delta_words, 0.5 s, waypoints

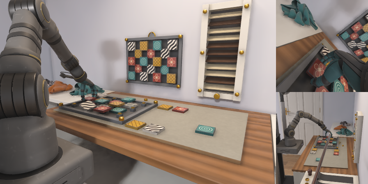R -262 226 931, 1 100 1, 54 -1 84, 56, tips 12 4 105, 18 73 105, 3 73 105. Base. Camera 270, 0 21 98, 100 1 0

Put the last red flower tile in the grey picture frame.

R right 171 up 27 near 52 cw 1 open 10t501496500i500506500m500506500 B500500500
